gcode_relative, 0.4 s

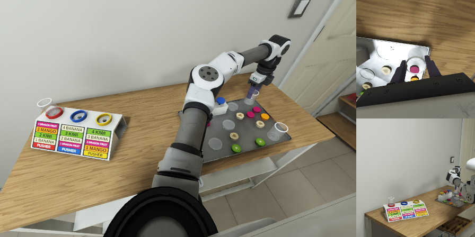R 676 -518 65, 1 -1 -100, 36 -93 1, 47. Base. Head -15 49. Camera 246 -21 505, 63 -17 -75, -26 -97 0

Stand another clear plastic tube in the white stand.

G91 G1 X3.4 Y53.5 Z50.2 A0.0 B0.0 C0.0 S43.2
